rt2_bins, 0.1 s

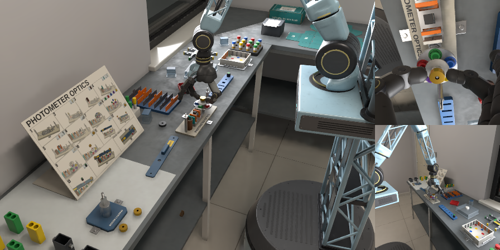R 548 -22 67, 1 0 -100, 93 -36 1, 29, tips 0 -28 157, 30 95 177, 0 24 160, -30 98 176. Base. Camera 255 1297 888, 22 -79 -58, -97 -25 -1

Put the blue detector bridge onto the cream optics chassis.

0 127 127 132 128 128 128 206 128 128 128 128 132 126 128 128 128 128 134 124 128 128 128
